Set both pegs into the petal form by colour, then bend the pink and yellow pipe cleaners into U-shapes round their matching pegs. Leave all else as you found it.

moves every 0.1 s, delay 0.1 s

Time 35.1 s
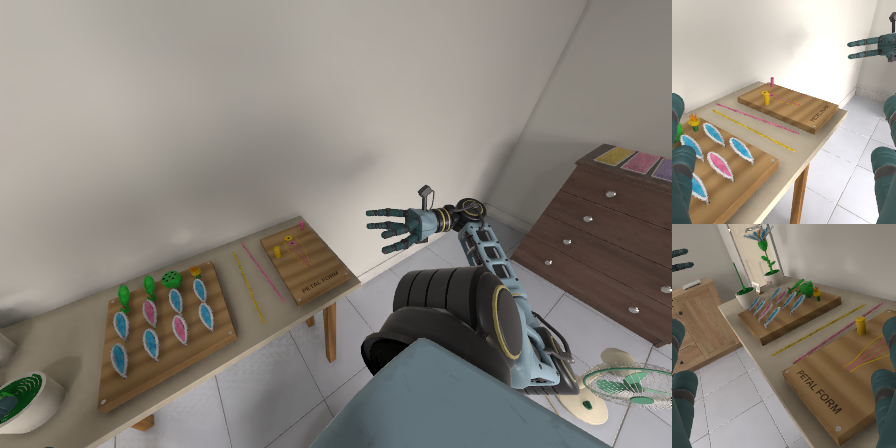C540 R528592354401507486488529595112t519434631i519566631m481566631r481434631e581605287 L423578262538507592592496462112t519566631i519434631m481434631r481566631e447624177 E445540

R500499499 L500500499
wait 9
B501497497
B505489491
B510477482
B516465473
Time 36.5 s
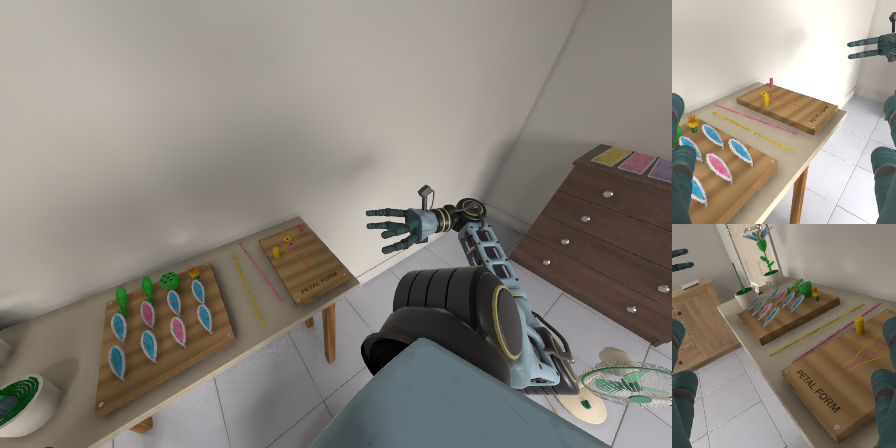C539 R528591354401507486488528595112t519434631i519566631m481566631r481434631e582605290 L423578263538507592592496462112t519566631i519434631m481434631r481566631e447625181 E445540

B520455465
B523447458
B524442454
B525438451
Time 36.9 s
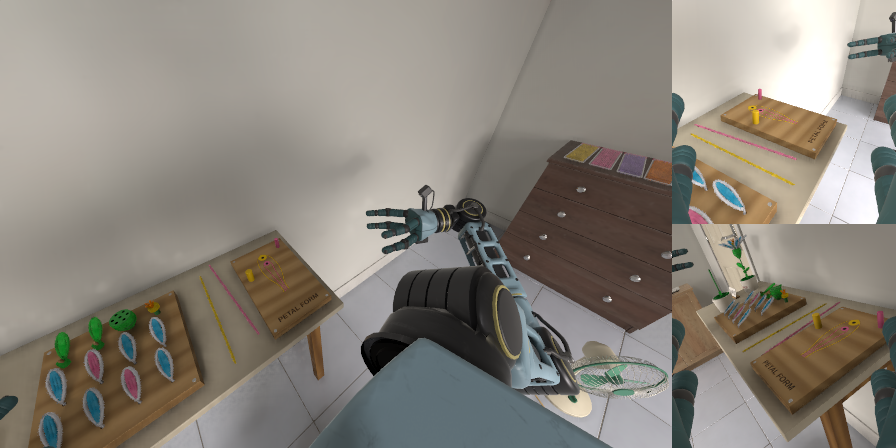C540 R528591354401507486488529595112t519434631i519566631m481566631r481434631e583605289 L423578262538507592592495462112t519566631i519434631m481434631r481566631e447624181 E445540

B525437450
B525439452
B524444455
B521450460
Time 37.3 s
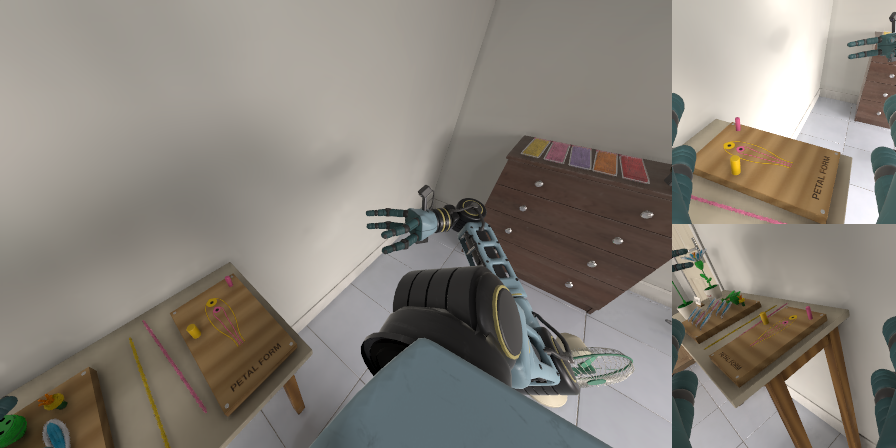C540 R527592354401507486488529595112t519434631i519566631m481566631r481434631e583605288 L423578262538507592592495462112t519566631i519434631m481434631r481566631e446624180 E445540

B518458467
B514468475
B509480484
B504492493
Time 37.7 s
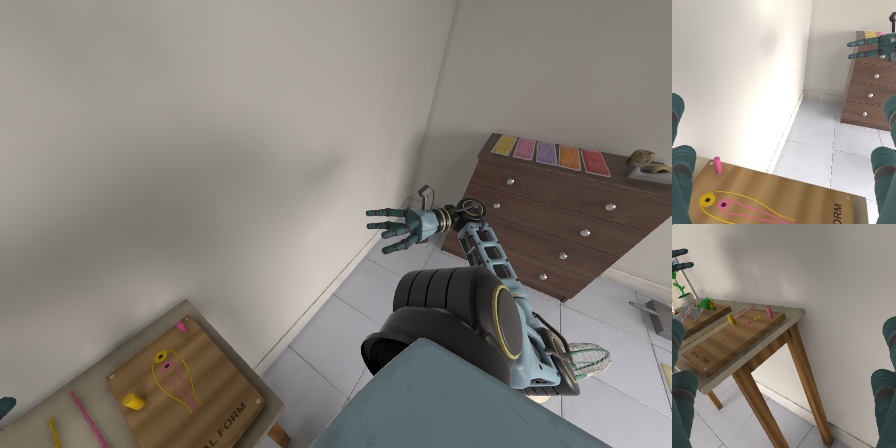C540 R527592353401507486488529595112t519434631i519566631m481566631r481434631e581605286 L422578262538507592592496462112t519566631i519434631m481434631r481566631e447624176 E445540

hold
hold
hold
hold
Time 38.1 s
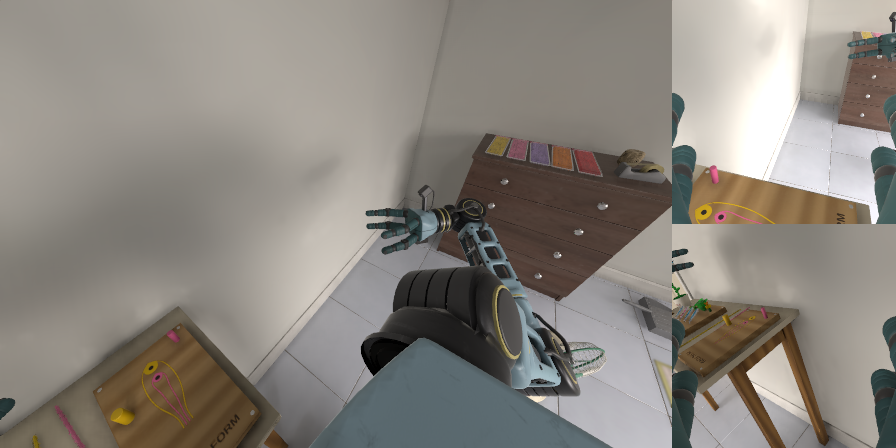C540 R527591354401507486488528595112t519434631i519566631m481566631r481434631e581605288 L422578262538507592592495462112t519566631i519434631m481434631r481566631e447624177 E445540

hold
hold
hold
E502500
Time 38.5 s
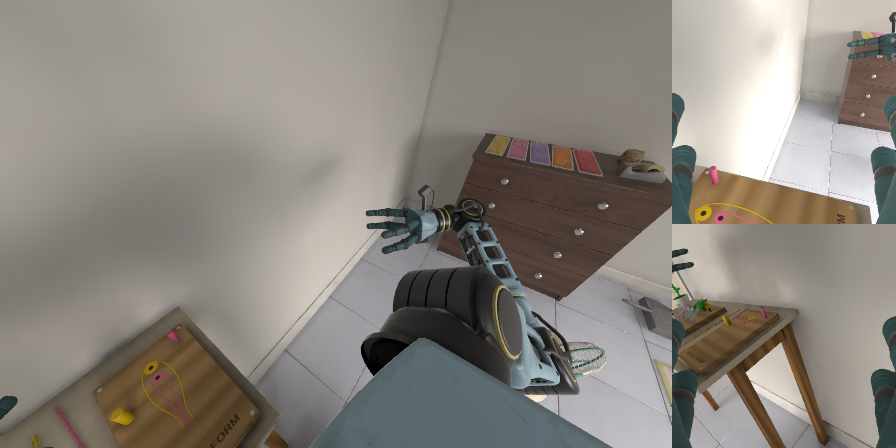C540 R527592354401507486488529595112t519434631i519566631m481566631r481434631e581605287 L423578262538507592592496462112t519566631i519434631m481434631r481566631e447624177 E445540

E516502
E543506
E578511
E611516
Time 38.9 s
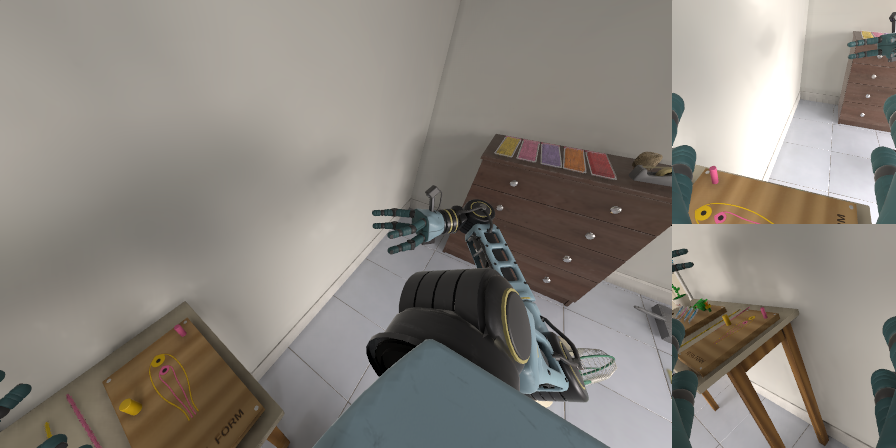C540 R538591351400507495497529596112t519434631i519566631m481566631r481434631e586605280 L426578269546507588589496454112t519566631i519434631m481434631r481566631e442624182 E450540

E635519
E647521
E645521
E630519
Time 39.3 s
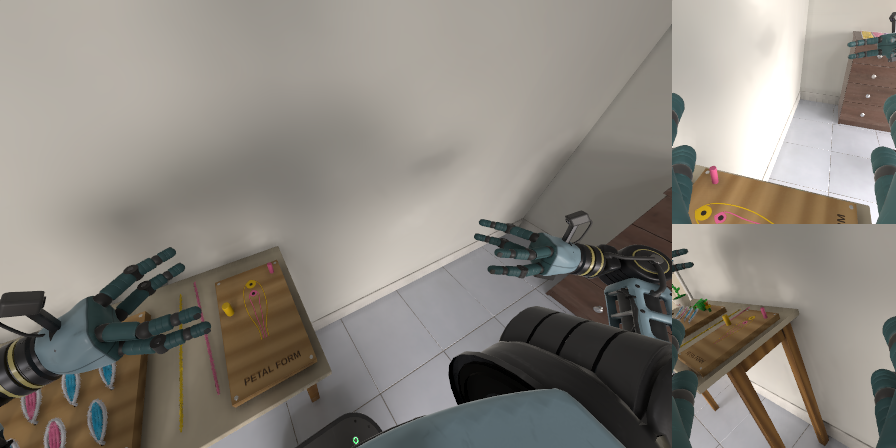C545 R595590315412507547547529583112t519434631i519566631m481566631r481434631e599604229 L457576304585507551552496415112t519566631i519434631m481434631r481566631e425623220 E482545

E602514
E566509
hold
hold
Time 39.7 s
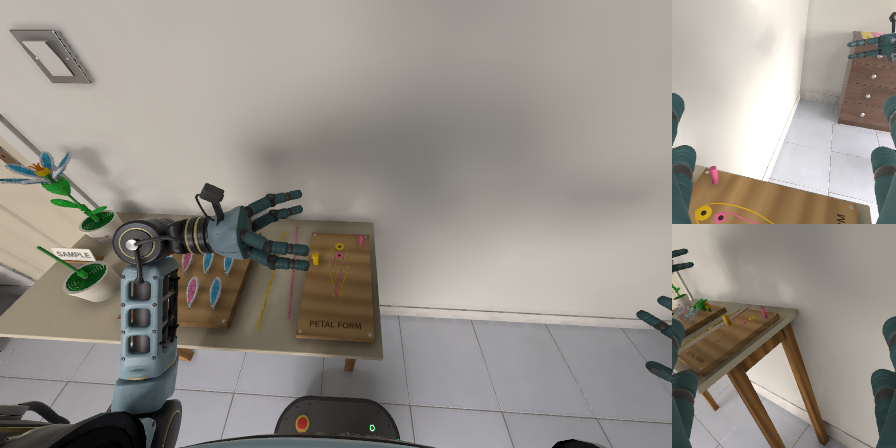C548 R621589270439507579577529557112t519434631i519566631m481566631r481434631e590603190 L490575316599507512513496401112t519566631i519434631m481434631r481566631e427622253 E506548

hold
hold
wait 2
R495502506498500501500t500503500i500497500m500497500r500503500
R489505513496500501500t500512500i500488500m500488500r500512500
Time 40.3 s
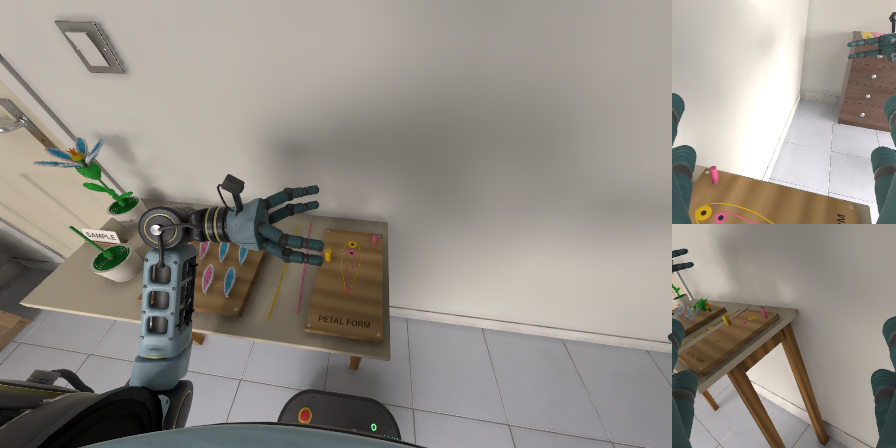C548 R622589267441507580578529555112t519434631i519566631m481566631r481434631e588602188 L492575317599507509510496401112t519566631i519434631m481434631r481566631e428622255 E507548

R480511525493500503500
R472516536490501503500t500511500i500489500m500489500r500511500
R464519544487501504500t500511499i500490499m500490499r500510499
R457520549486501503500t500511500i500489500m500489500r500511500
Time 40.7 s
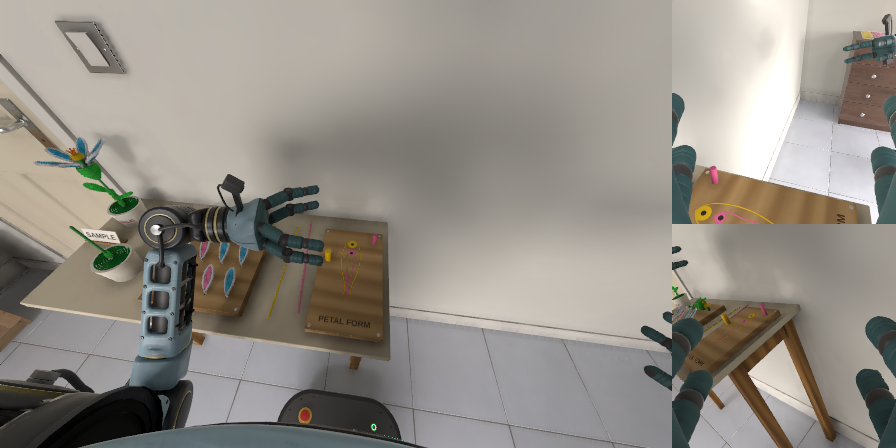C548 R616593275441512580578535552090t519447631i519553632m481553632r481447632e587603188 L492575317599507509510496401112t519566631i519434631m481434631r481566631e428622255 E507548

R452520549485500501500t500511500i500489500m500489500r500511500
R449519548485500500500t500512500i500488500m500488500r500512500e510495502
R446517546485499498500t500512500i500489500m500489500r500511500
R444516543486499496500t500512500i500489500m500489500r500511500
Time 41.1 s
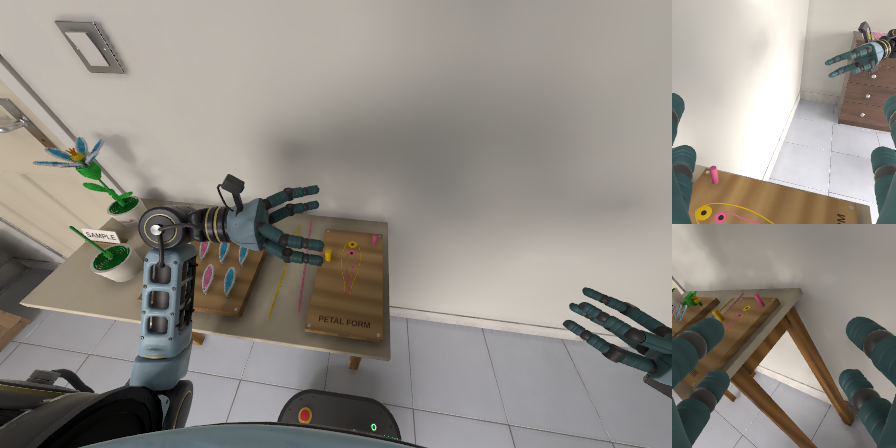C548 R602599291441523577577545546063t519461631i519541631m481541631r481459631e590603189 L492575316599507509510496401112t519566631i519434631m481434631r481566631e428622255 E507548

R441514541487498494500t500512500i500488500m500488500r500512500
R439512538487498493500t500505500i500488500m500488500r500512500
R437510536487498491500t500505500i500495500m500495500r500505500
R435509533487498490500t500503500i500494500m500494500r500506500
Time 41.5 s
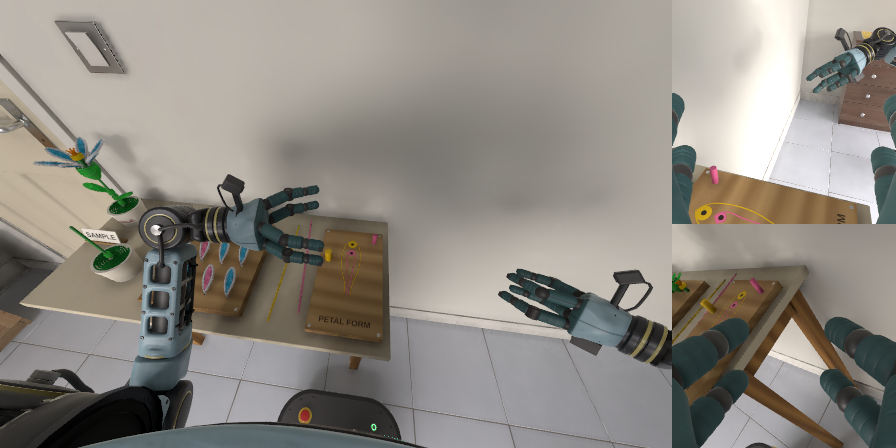C548 R584605304441538571578547540039t519473631i519528631m481528632r481472632e599600194 L492575316599507509510496401112t519566631i519434631m481434631r481566631e428622255 E507548

R433507531488497488500t500504499i500496499m500496499r500504499
R431505529489497488500t500506499i500491498m500491498r500509498
R432504525490497487500t500502499i500496499m500496499r500504499e546474575
R435504522490498486500t500499500i500500501m500500501r500500501e526491583
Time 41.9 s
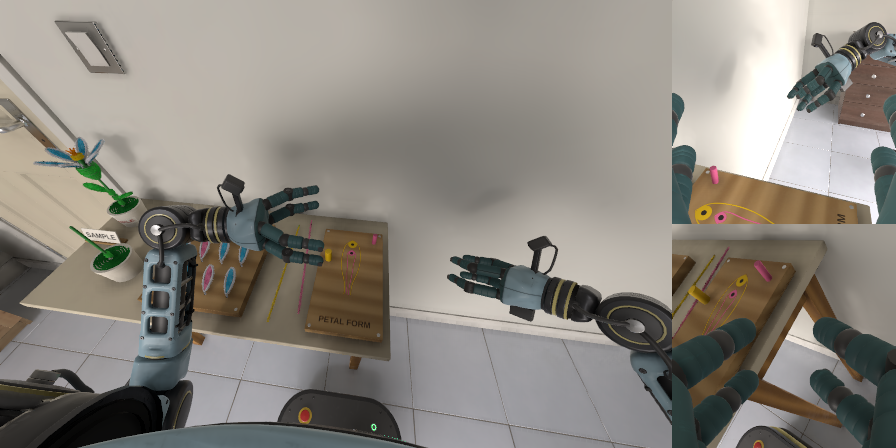C548 R562608315444554563583543537028t519478630i519522630m481522630r481478630e616592212 L492575316599507509510496401112t519566631i519434631m481434631r481566631e428622255 E507548

R437503520490499485500t500498501i500502501m500502501r500498501e500514590
R435502520491499483500e475531596
R431500520491498482500r500499500e455534602
R427498519491498481500e440526603
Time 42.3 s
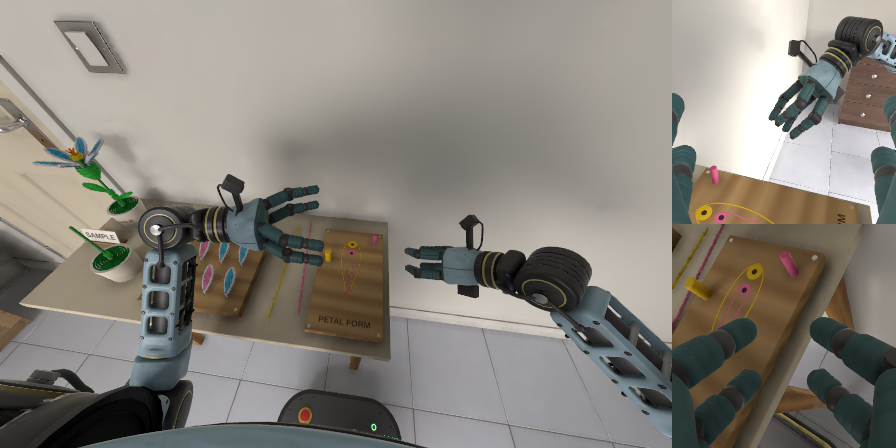C548 R542610321453569555588533534030t519477631i519523631m481523631r481477631e612599240 L492575316599507509510496401112t519566631i519434631m481434631r481566631e428622255 E507548

R425497517491498480500e431514599
R424496514491498479500e427497593
R424496512492498479500e430476587
R426496511492498479500e434458579
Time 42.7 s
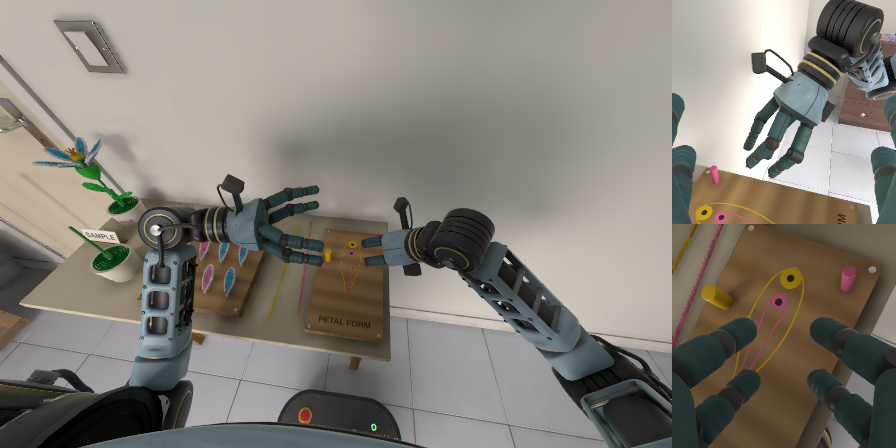C548 R519610327468583545593518533030t519477631i519523631m481523631r481476631e590601271 L492575316599507509510495401112t519566631i519434631m481434631r481566631e428622254 E507548

R438508509494499482500e448455560
R454524507496500486500e462466538
R473535504497500492500e479487515
R488539501
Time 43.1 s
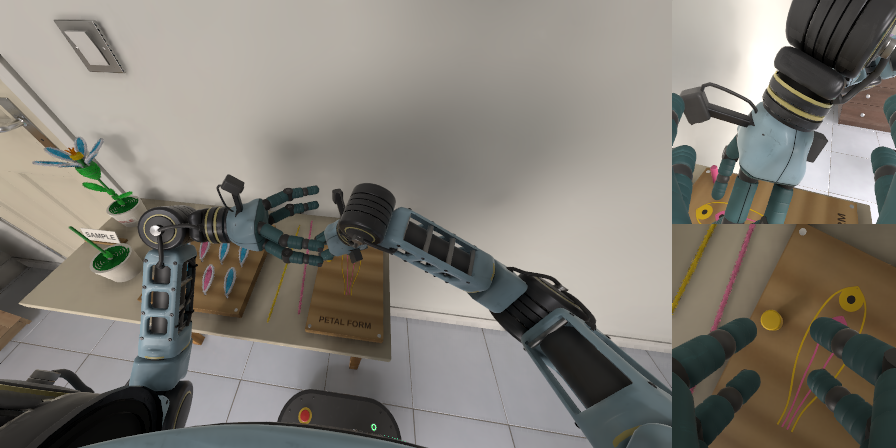C548 R501614330486591539595501533030t519477631i519523631m481523631r481476631e576589286 L492575316599507509510495401112t519566631i519434631m481434631r481566631e429622254 E507548

R496535500
R500530499
R501519499
hold
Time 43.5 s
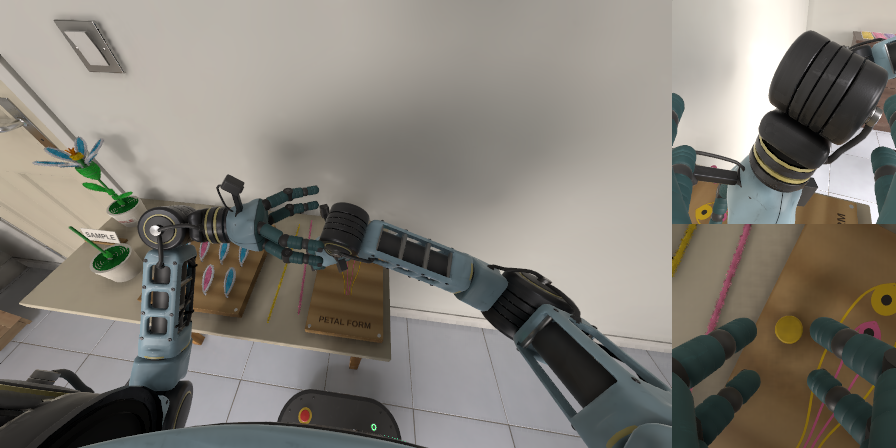C548 R498624331487592538594500533030t519477631i519523631m481523631r481476631e576592285 L492575316599507509510495401112t519566631i519434631m481434631r481566631e428622254 E507548

hold
R500501499
hold
hold
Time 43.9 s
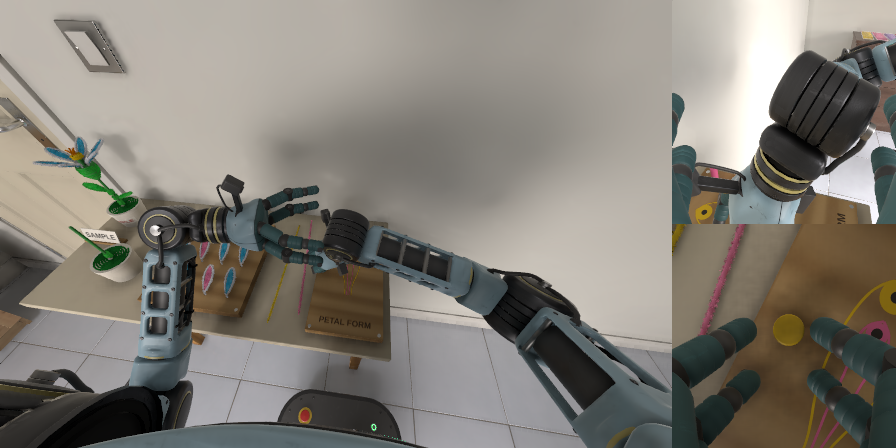C548 R498626331487592538594500533030t519477631i519523631m481523631r481476631e576592285 L492575316599507509510495401112t519566631i519434631m481434631r481566631e428622254 E507548

hold
R501499499
R501499498 L501499498
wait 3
R501500500t500504500i500496500m500496500r500504500
R502502500501500500500t500506500i500495500m500495500r500505500
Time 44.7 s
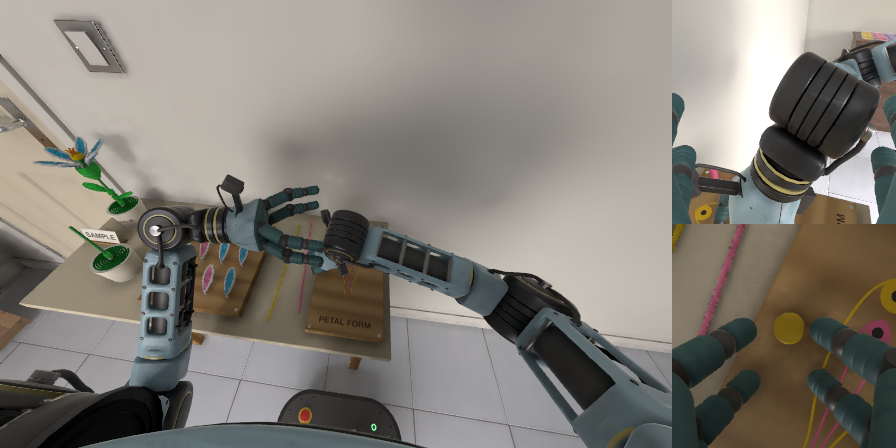C548 R499626331486591538594500533029t519477631i519523631m481523631r481477631e576592285 L492575316599507509510495401112t519566631i519434631m481434631r481566631e428622254 E507548

Ri500495500m500495500r500505500
Rt500506500i500495500m500495500r500505500
Rt500506500i500495500m500495500r500505500
Rt500506500i500495500m500495500r500505500
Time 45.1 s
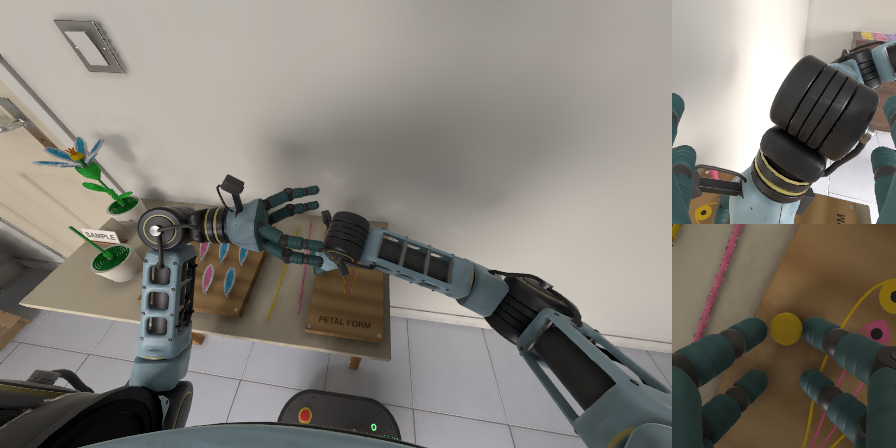C548 R499627331487591539594500533016t519485631i519517631m481517631r481483631e577593284 L492575316599507509510495401112t519566631i519434631m481434631r481566631e428622254 E507548

Rt500506500i500499500m500495500r500505500
Rt500500499m500495500r500505500
Rt500500499i500500499m500495500r500505500
Rm500495500r500505500
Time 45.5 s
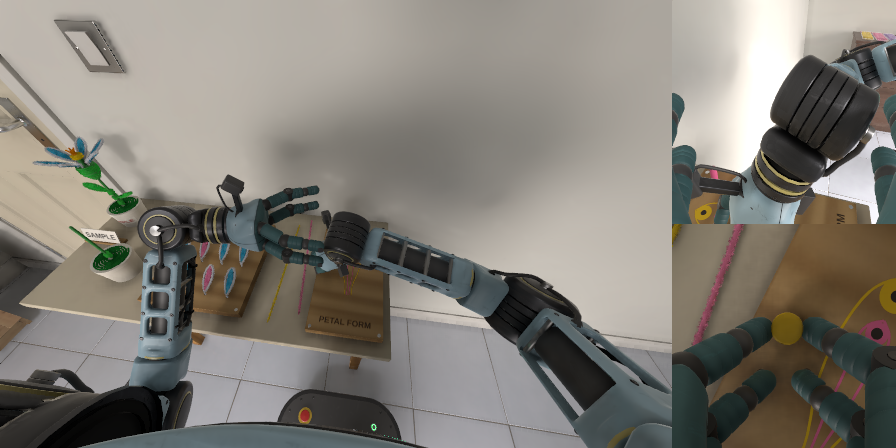C548 R499627331487591539594500533016t519486631i519518632m481511631r481488631e577593284 L492575316599507509510495401112t519566631i519434631m481434631r481566631e428622254 E507548

Rm500495500r500505500
Rm500495500r500505500
Rt500502499i500498499m500498499r500501499
Rt500511496i500484494m500486493r500514493
Rt500519491i500471486m500474483r500526483
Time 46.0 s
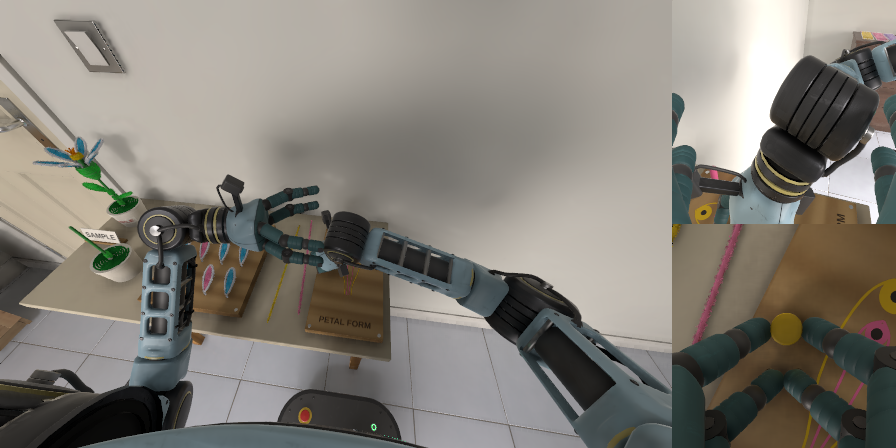C548 R499627331487591539594500533012t519487631i519516631m481505630r481494630e577593284 L492575316599507509510495401112t519566631i519434631m481434631r481566631e428622254 E507548

Rt500524487i500464479m500468476r500533476
hold
Rt500523487i500465479m500469477
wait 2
R500495499
R500490499
R500484500
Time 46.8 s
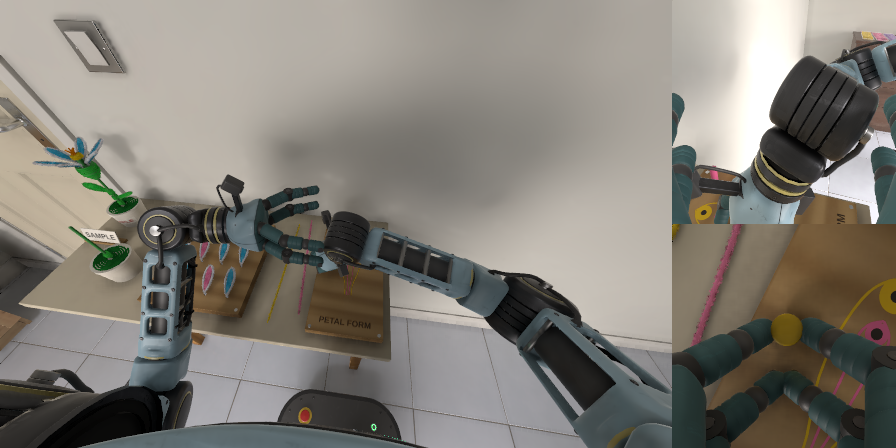C549 R499626331487591538594500533011t518488630i519515631m481504630r481495630e576592284 L492575316599507509510495401112t519566631i519434631m481434631r481566631e428622254 E507548

R501479500
R506476503
R513474507
R525481515
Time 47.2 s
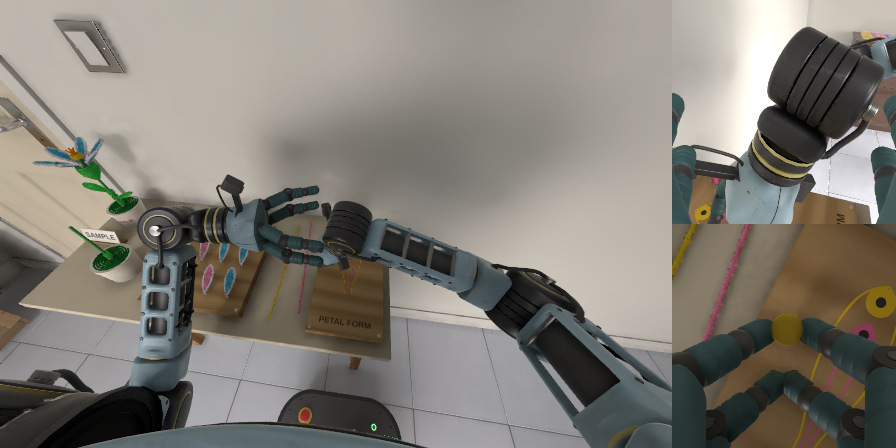C548 R500619332486591539594500533011t519488630i519515631m481504630r481495630e577590286 L492575316599507509510496401112t519566631i519434631m481434631r481566631e428622254 E507548

R534491522
R539499526
R539503526
R529508519
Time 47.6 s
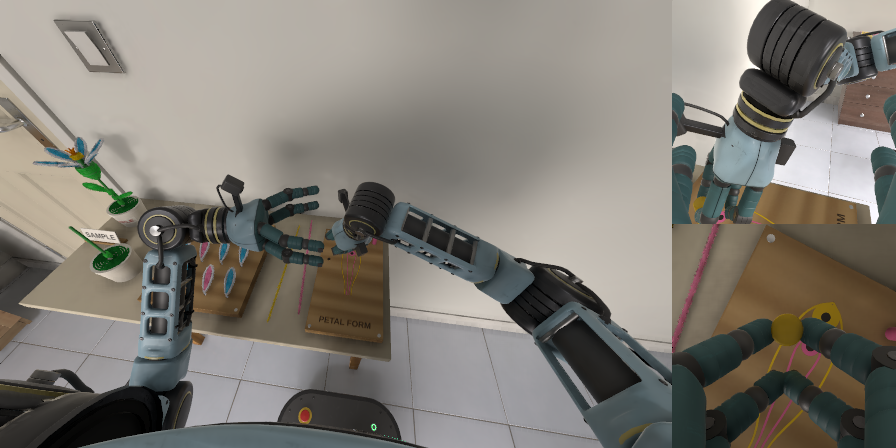C548 R511618339486591539594500533011t519488630i519515631m481504630r481495630e584587285 L492575316599507509510495401112t519566631i519434631m481434631r481566631e428622254 E507548

R518512511
R508511504
hold
hold
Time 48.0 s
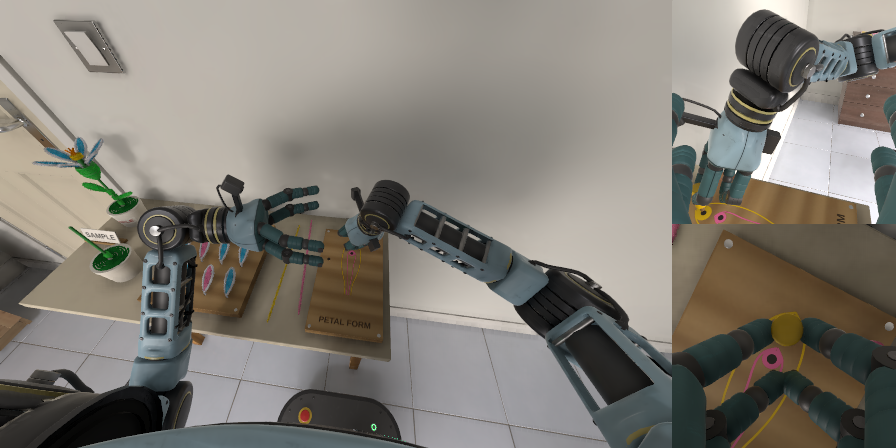C548 R515621342486591539594500533011t519488630i519515631m481504630r481495630e587588283 L492575316599507509510495401112t519566631i519434631m481434631r481566631e428622254 E507548

hold
hold
R501503500
R501507500e498505498
R501509500e498507497
